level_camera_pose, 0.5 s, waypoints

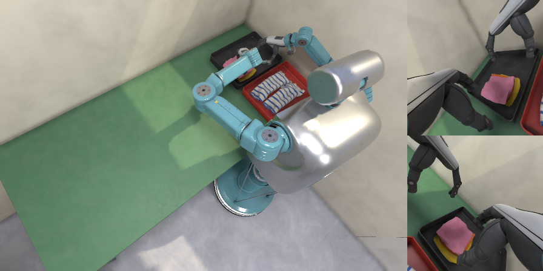R 451 927 898, -15 99 -4, -77 -10 63, 80, tips 15 -1 124, 21 94 126, 4 94 126. L 324 926 812, 12 99 9, 19 6 -98, 80, tips 15 1 125, 21 -94 125, 4 -94 125. Base. Camera 1939, 12 91 39, 99 -13 0
R613732474485599496423490563080t500500500i500500500m500500500 L581732453512599509519506402080t500500500i500500500m500500500 B500500500

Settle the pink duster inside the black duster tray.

R619725462495600493421500561080 L583724439510599497505497400079t500499500
